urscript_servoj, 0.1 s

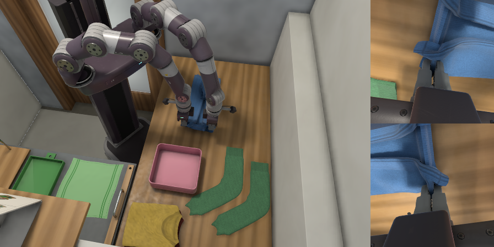R joints -38 58 25 74 0 22 3, 407 83 859, 1 1 -100, 58 -82 0, 7. L joints -4 65 14 76 0 25 -141, 518 158 858, 1 0 -100, -57 82 -1, 8. Torso joints 825. Base. Camera 938 -443 1957, -40 40 -83, 72 70 -1
servoj([-0.6652, 1.0038, 0.4377, 1.2960, 0.0026, 0.3860, 0.0471]) # right
rq_move(237) # right
servoj([-0.0693, 1.1346, 0.2364, 1.3245, 0.0049, 0.4339, -2.4695]) # left
rq_move(232) # left
set_torso([0.825])
set_base([0.000, 0.000, 0.0000])

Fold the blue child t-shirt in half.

servoj([-0.6487, 0.9393, 0.4369, 1.3397, 0.0021, 0.4110, 0.0313]) # right
rq_move(244) # right
servoj([-0.0794, 1.0836, 0.2265, 1.3477, 0.0048, 0.4744, -2.4593]) # left
rq_move(233) # left
set_base([0.000, 0.000, -0.0004])
